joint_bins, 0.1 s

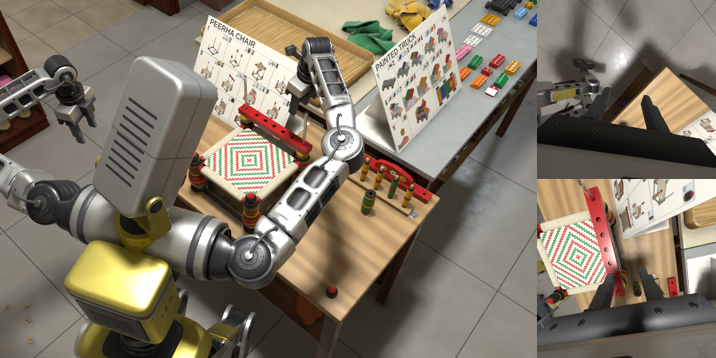R joints 107 25 -99 56 110 -88 -36, 589 -160 990, 8 19 -98, 92 -39 1, 44. L joints 131 83 -118 115 -80 99 -55, 349 379 942, 0 0 -100, 100 5 0, 54. Torso joints 319. Base. Camera -367 -395 1899, 59 20 -78, 32 -95 0

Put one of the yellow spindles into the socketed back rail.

125 138 127 128 128 130 118 101 128 128 128 128 128 128 128 125 129 128 128 128
